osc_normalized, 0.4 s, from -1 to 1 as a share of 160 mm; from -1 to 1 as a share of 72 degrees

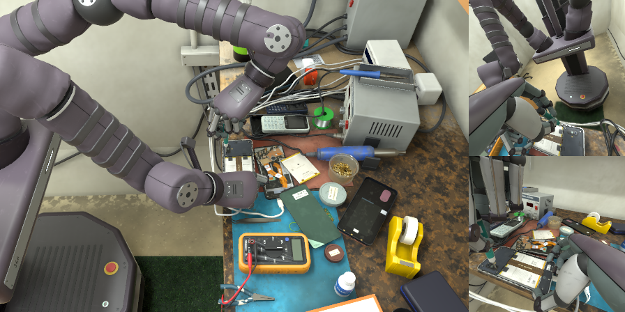R 638 15 797, 5 50 -86, 100 0 6, 36, tips 16 6 134, 15 81 134, 7 35 80, -9 32 70, -22 32 62. L 614 111 884, -9 6 -99, 81 58 -4, 3, tips 15 -33 139, 24 -49 140, 7 -54 141, -9 -29 61, -22 -33 54. Camera 604 -506 1549, 3 63 -78, 100 -4 1

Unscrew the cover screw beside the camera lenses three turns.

[0.000, 0.000, 0.000, 0.000, 0.000, 0.000, 0.35, -0.002, -0.018, 0.000, 0.000, 0.000, 0.000, 0.000, 0.000, 0.000, 0.000, 0.000, 0.000, 0.000, 0.000, 0.000, 0.001, 0.000, -0.019, 0.000, 0.000, 0.000, 1.00, 0.000, 0.000, 0.000, 0.000, 0.000, 0.000, 0.000, 0.000, 0.000, 0.000, 0.000, 0.000, 0.000, 0.000, 0.000]
